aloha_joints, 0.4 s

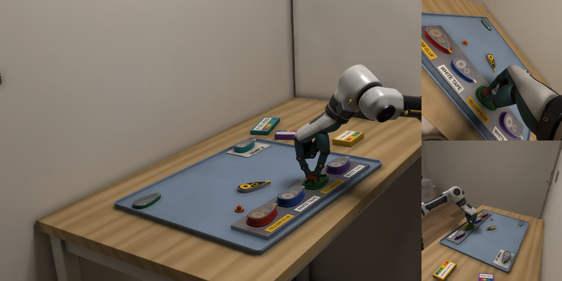R joints -4 9 111 -20 -82 52, 388 -348 54, 0 1 -100, 64 -77 -1, 0, tips 16 36 124, 16 57 126, 6 43 68, -10 41 61, -21 40 55. Torso joints 387. Base. Camera 1170 617 546, -45 -84 -31, -86 50 -8
[-0.071, 0.158, 1.929, -0.345, -1.439, 0.901, 0.00, 0.016, 0.036, 0.124, 0.016, 0.057, 0.126, 0.006, 0.043, 0.068, -0.010, 0.041, 0.061, -0.021, 0.040, 0.055, 0.387, 0.000, 0.000, 0.000]

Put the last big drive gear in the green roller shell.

[-0.076, 0.152, 1.920, -0.351, -1.426, 0.904, 0.00, 0.016, 0.040, 0.123, 0.017, 0.052, 0.124, 0.006, 0.043, 0.068, -0.010, 0.041, 0.061, -0.021, 0.040, 0.055, 0.387, 0.000, 0.000, 0.000]
